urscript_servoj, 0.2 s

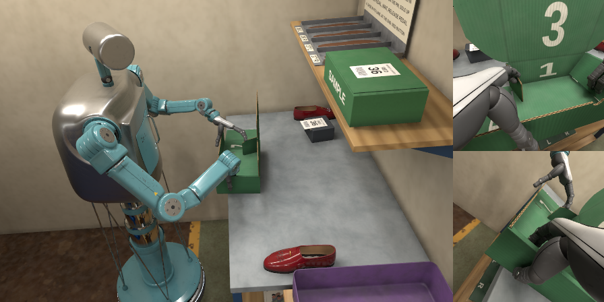R joints 40 17 -50 87 60 -70 -39, 433 -14 890, -1 -1 -100, 11 99 -1, 44, tips 16 18 124, 21 76 125, 4 77 125. L joints -1 37 -5 110 63 -52 21, 425 222 926, -2 -64 -77, -100 2 0, 96, tips -8 6 120, 22 -132 105, 4 -128 109. Torso joints 393. Base. Camera 484 -1147 1901, -4 80 -60, 100 -1 -8
servoj([0.6998, 0.2941, -0.8745, 1.5155, 1.0483, -1.2274, -0.6828]) # right
rq_move(139) # right
set_thumb([0.016, 0.018, 0.124]) # right
set_index([0.021, 0.076, 0.125]) # right
set_middle([0.004, 0.077, 0.125]) # right
servoj([-0.0205, 0.6439, -0.0830, 1.9207, 1.0919, -0.9093, 0.3671]) # left
rq_move(0) # left
set_thumb([-0.008, 0.006, 0.120]) # left
set_index([0.022, -0.132, 0.105]) # left
set_middle([0.004, -0.128, 0.109]) # left
set_torso([0.393])
set_base([0.000, 0.000, 0.0000])

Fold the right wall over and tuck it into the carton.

servoj([0.7028, 0.2868, -0.8787, 1.4794, 1.0461, -1.2172, -0.7048]) # right
rq_move(169) # right
set_thumb([0.015, 0.026, 0.123]) # right
set_index([0.021, 0.071, 0.124]) # right
set_middle([0.004, 0.073, 0.124]) # right
servoj([-0.0157, 0.6436, -0.0855, 1.9138, 1.0970, -0.9159, 0.3704]) # left
set_thumb([-0.008, 0.005, 0.120]) # left
set_index([0.010, -0.131, 0.104]) # left
set_middle([0.011, -0.126, 0.110]) # left
set_base([0.000, 0.000, -0.0003])
